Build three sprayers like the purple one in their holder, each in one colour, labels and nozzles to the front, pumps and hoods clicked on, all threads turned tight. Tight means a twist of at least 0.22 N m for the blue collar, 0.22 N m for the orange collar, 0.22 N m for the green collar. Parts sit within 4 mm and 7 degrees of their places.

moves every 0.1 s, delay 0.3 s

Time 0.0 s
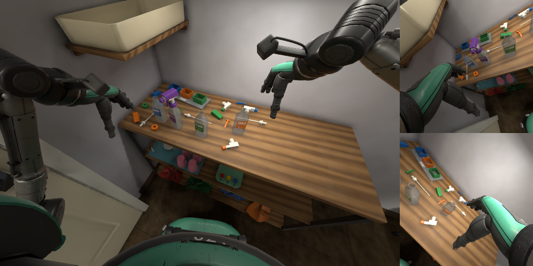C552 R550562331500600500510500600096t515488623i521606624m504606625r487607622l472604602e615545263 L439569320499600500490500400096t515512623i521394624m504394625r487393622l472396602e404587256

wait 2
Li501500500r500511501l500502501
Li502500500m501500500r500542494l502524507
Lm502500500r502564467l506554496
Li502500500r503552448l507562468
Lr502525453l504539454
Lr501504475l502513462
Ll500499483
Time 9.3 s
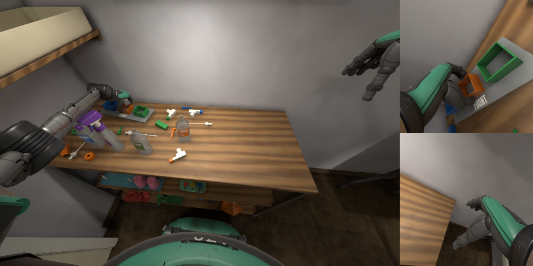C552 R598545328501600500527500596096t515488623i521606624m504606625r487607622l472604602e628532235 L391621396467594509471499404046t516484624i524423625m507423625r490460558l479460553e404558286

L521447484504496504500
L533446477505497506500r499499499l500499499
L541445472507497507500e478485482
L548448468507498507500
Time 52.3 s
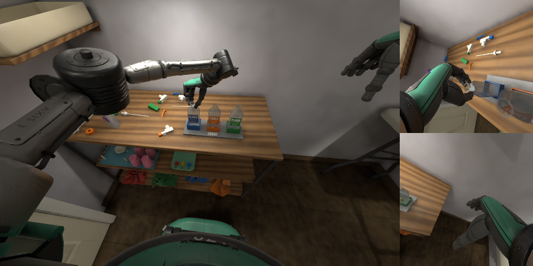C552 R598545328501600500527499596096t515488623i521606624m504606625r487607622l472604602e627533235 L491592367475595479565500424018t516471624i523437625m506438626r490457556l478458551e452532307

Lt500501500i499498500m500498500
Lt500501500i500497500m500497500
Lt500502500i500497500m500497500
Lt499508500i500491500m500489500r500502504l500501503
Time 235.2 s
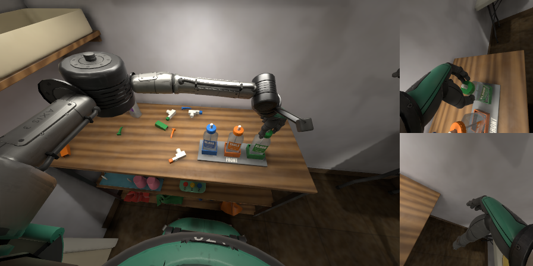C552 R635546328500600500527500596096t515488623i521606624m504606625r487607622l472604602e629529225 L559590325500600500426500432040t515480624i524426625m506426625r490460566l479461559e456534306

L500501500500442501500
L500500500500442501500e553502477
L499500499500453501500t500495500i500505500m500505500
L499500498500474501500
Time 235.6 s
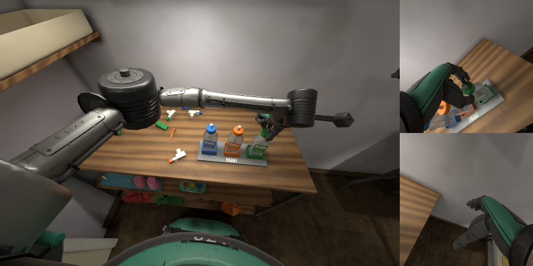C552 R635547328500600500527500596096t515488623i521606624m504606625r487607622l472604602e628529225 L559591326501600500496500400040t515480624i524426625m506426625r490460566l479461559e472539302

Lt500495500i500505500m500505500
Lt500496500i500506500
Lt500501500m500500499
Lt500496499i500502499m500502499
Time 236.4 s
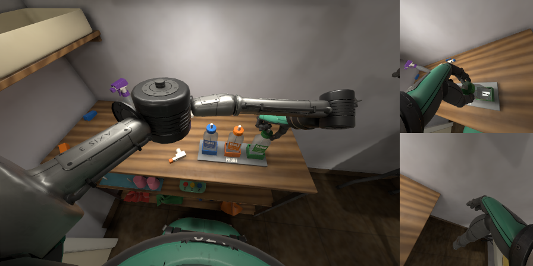C552 R635547328500600500527500596096t515488623i521606624m504606625r487607622l472604602e628529225 L559591325500600500538500408030t515477624i524432625m506430625r490460565l479461559e483539296

L499500501499548500500t500489497i499507498m500507498r500500497l501500498
L498500500499556500500t500488497l500500498
L499500499499557500500t500486496i499508498r500500497l500500498e451506516
L500500499500557499500t500484496m500508497l500500498
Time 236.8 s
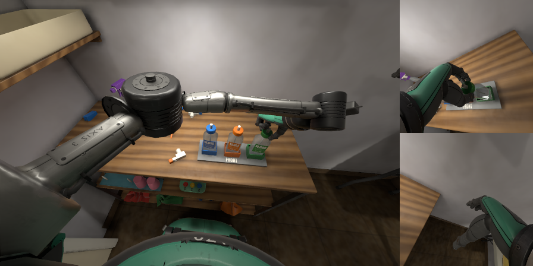C552 R635547328500600500527500596096t515488623i521606624m504606625r487607622l472604602e628529225 L559591325499600500503500400029t516475624i524432625m506431625r490460562l479461556e474538301

L500500500500556499500r500499497l500499498
L500500500500554499500l500499498
L500500500499551499500
L500499500499549499500t499484496r499499499l500499499
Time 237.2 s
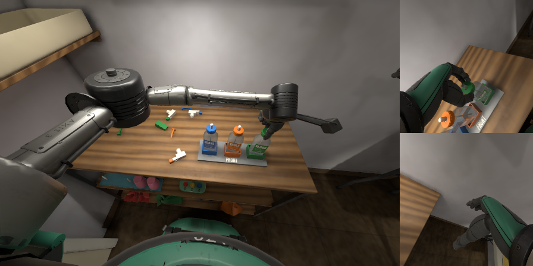C552 R635547328500600500527500596096t515488623i521606624m504606625r487607622l472604602e628529225 L559591325499600501430500428028t516475624i524432625m506431625r491460559l479460553e456540306

L500499501499548499500
L500499501500548499500
L500500500500549499500r500499499l500499499e528505495
L500500500500549500500e536491493
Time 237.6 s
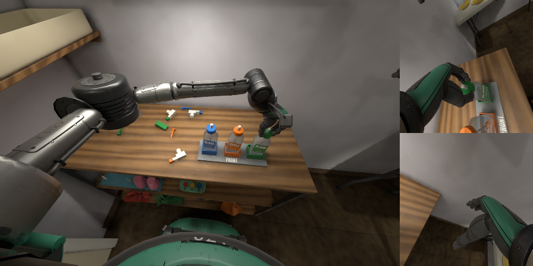C552 R635547328500600500527500596096t515488623i521606624m504606625r487607622l472604602e628529225 L559591325499600500400499490028t516475624i524432625m506431625r490459557l478459552e453543306

L500499501500548500500e547485489
L501499501500543500500
L501499500500528499500
L500499499
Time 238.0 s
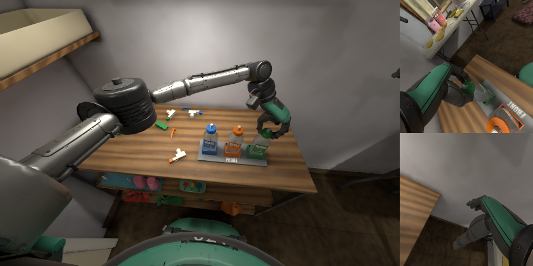C552 R635547328500600500527500596096t515488623i521606624m504606625r487607622l472604602e629529225 L559591325500600500417500555028t516475624i524432625m506431625r490458556l478458551e467542303

Lt495484496m500507498r500499500
hold
Lt493484496
hold
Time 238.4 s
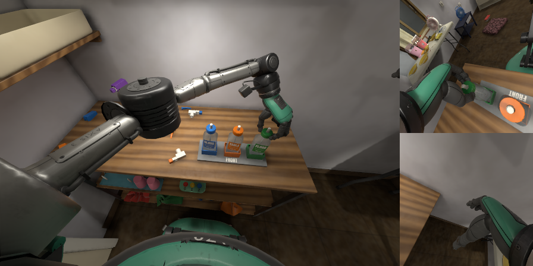C552 R635547328500600500526500596096t515488623i521606624m504606625r487607622l472604602e628529225 L559591325501600500432500574028t519475624i523432625m506432625r490458556l478458551e477540299

Lt496492498i500504499m500504499
L499499500500501500500t501500500i500499500m500501500
Lt501501500m500499500
Lt500502500i500498500m500498500
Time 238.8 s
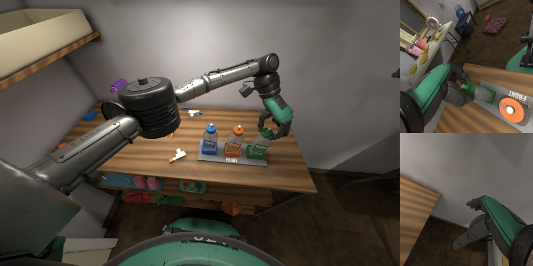C552 R635547328500600500527500596096t515488623i521606624m504606625r487607622l472604602e628529225 L559591325500600500432500573029t518475624i524432625m505432625r490457556l478458551e477540299

Lt499502500i500498500m500498500
Lt499503500i500497500m500497500
Lt500503500i500497500m500497500
Lt498502500m500497500r500502503l501502502
Lt497501500m501498500r500503504l500501503
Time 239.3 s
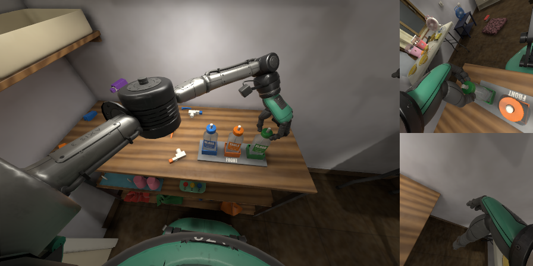C552 R635547328500600500527500596096t515488623i521606624m504606625r487607622l472604602e628529225 L559591325500600500433500574036t519479625i524428625m505428626r490457556l478458551e477540299

Li500499500r500502506l501502506
L500500500500491500500l500500504
L500500500500474500500t499500500r500500503l500500502
L499500501500461500500r500500502l500500502e451501517
L498500500500457500500r500500502
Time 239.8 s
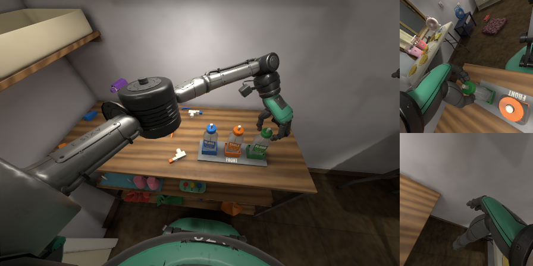C552 R635547328500600500527500596096t515488623i521606624m504606625r487607622l472604602e628529225 L559591325500600500432500574039t516480625i524426625m506426626r490460561l479460555e475541300

L499499499500457499500t499500500r500500502
L500500499500457499500r500500502l500500501e471480508
L501499499500466499500t499495500i500505500m500506500l501501502
L500499499500482499500
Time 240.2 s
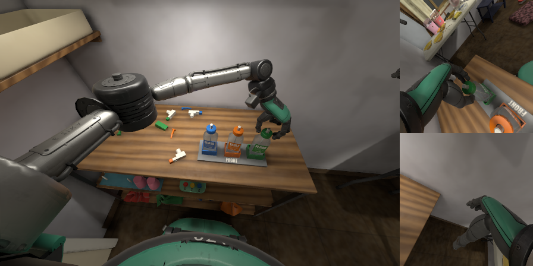C552 R635547328500600500526500596096t515488623i521606624m504606625r487607622l472604602e629529225 L559591325499600501404499529040t516480625i524426625m506426626r490460564l478460558e458540306

L500499500t500495500i500505500m500506500
L500500500499499500500t501500500i500505500m500501500
Li500505500
Lt500498499i500501499m500502499
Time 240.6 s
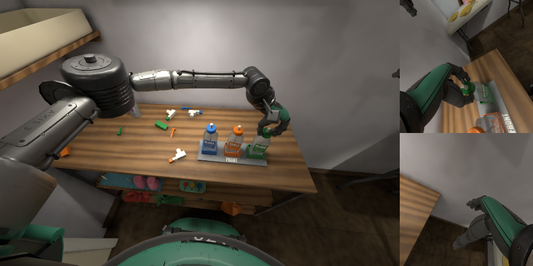C552 R635547328500600500527500596096t515488623i521606624m504606625r487607622l472604602e628529225 L559591325501600501400501491032t515477625i524430625m506430626r490460566l479461560e453533307

Lt500487498i499504499m500506498r500500499l500500499
Lt501479495i499507498m500510497r500500497l500500497
L500499500500505500500t501482496m500508497
L500499500500515500500t502482495i499509498m499510497r500500497l501500497
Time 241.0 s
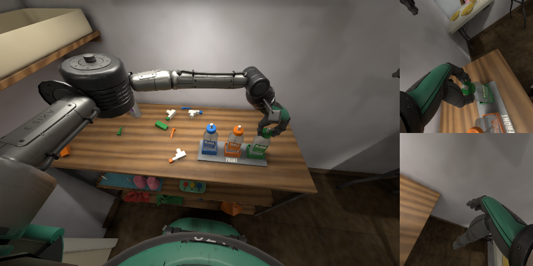C552 R635547328500600500527500596096t515488623i521606624m504606625r487607622l472604602e628529225 L559591325500600500400500491032t515478625i524432625m506431626r490460566l479461560e453534307

L500500500500523500500t501482495r500500497l501499497
L499500500500526500500t500479494i498511497m500511496
L500499499500527500500t498477493i498512497m500512496r500500497l500500498
L500499499500527500500t496475492i498513496m501512495r500500497l500500498
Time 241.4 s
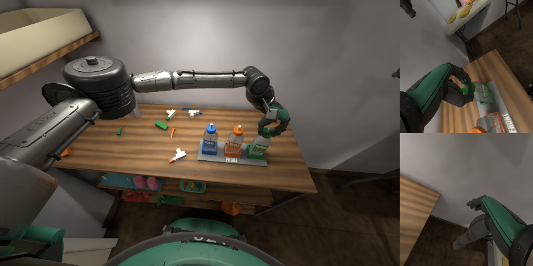C552 R635547328500600500527500596096t515488623i521606624m504606625r487607622l472604602e628529225 L559591325500600500400500504028t517475624i524432625m506432625r490460562l479461556e455537306

L500499499500527500500t494475492l500500498
L500499499501527500500r500499498l500499498e527499493
L500499498501527500500
L499499499501527500500t492475491m500509496r499499499l500499499
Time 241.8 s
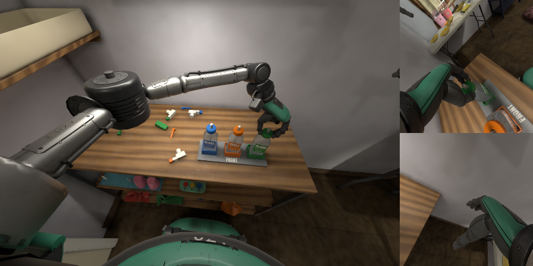C552 R635547328500600500527500596096t515488623i521606624m504606625r487607622l472604602e628529225 L559591325500600500408500540027t520475624i523432625m505434625r490460559l479460553e463541304

L499499499500521500500
L499499499500512500500t488475492i499515496m501509497r499499499l500499499
L499499499
hold
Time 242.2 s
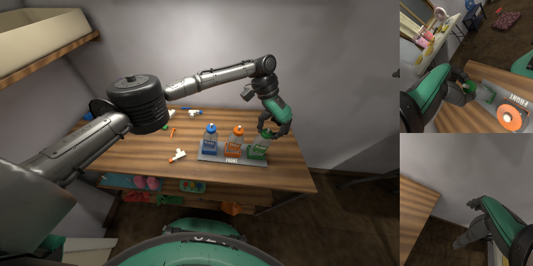C552 R635547328500600500527500596096t515488623i521606624m504606625r487607622l472604602e628529225 L559591325501600500428500570027t522475624i523430625m505435624r490459557l479459552e475540300

Lt499478493i499516496m500506498r500498499
Lt506484496i498517496m500505499
Lt511484495i498514496m499505498
Lt511484495m499505498
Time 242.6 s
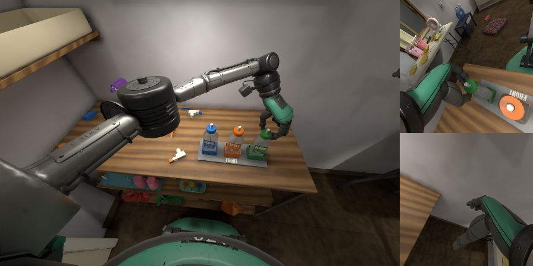C552 R635546328500600500527500596096t515488623i521606624m504606625r487607622l472604602e628529225 L559591325501600500433501574017t506468622i524432625m507439623r490458557l478458551e477540299

Lt510486496i498512497m499502499
Lt508498500i499505499m500492502r500502504l501502502
Lt507512502i499496499m501483504r500503508l501502505
Lt506517503i499494500m501482504r500502506l501502508
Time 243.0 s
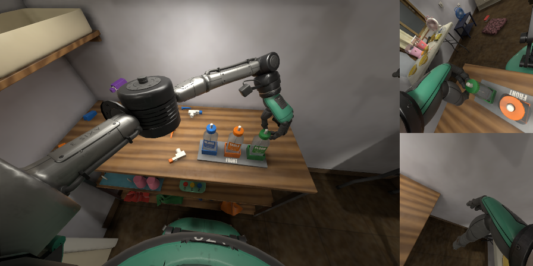C552 R635547328500600500527500596096t515488623i521606624m504606625r487607622l472604602e628529225 L559591325501600500433501574009t508464621i524433625m506446621r490457556l478458551e477540299

Lt504519502i500492500l500501506
Lt501511501r500500502
Lt500503500i500498500m500498500r500500502l500500502
Lr500500502
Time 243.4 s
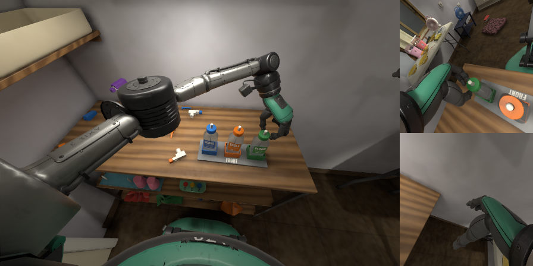C552 R635547328500600500527500596096t515488623i521606624m504606625r487607622l472604602e628529225 L559591325500600500433500574032t515475624i523428625m506429625r490460563l479461557e476540299

Li500501500r500500502
hold
hold
L500501498500484501500
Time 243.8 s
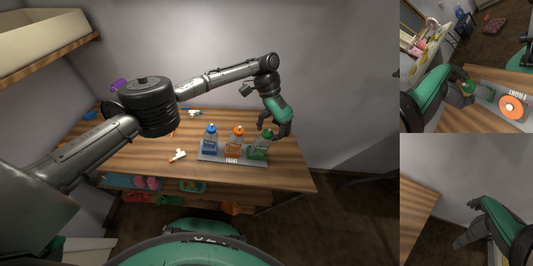C552 R635546328500600500527500596096t515488623i521606624m504606625r487607622l472604602e628529225 L559591325501600500433500574041t515481624i523426625m506426625r490460566l479461560e476540299

L500502496500468501500e456503516
L499501496500458500500e448498517
L499500497500455499500t500499500i500501500m500501500e455490513
L500500498500466498500t500495500i500505500m500505500
hold
